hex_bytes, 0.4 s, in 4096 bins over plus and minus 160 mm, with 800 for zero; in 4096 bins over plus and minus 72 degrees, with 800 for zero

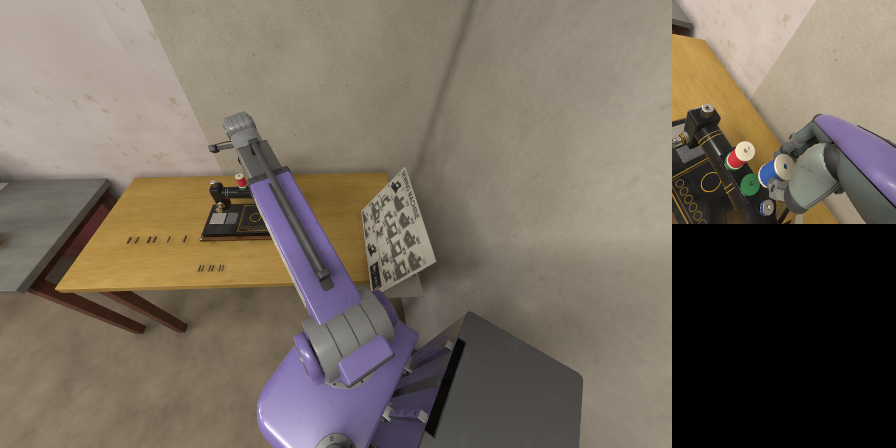R -306 545 688, 0 100 0, -37 0 93, 22, tips 15 28 122, 24 65 123, 6 66 123, -8 29 64, -17 31 57. Base. Head -55 52. Camera 1669, 0 79 61, 100 0 0

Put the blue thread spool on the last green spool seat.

805803828800800800EC7800800800800800800800800800800800800800800800800800800800800
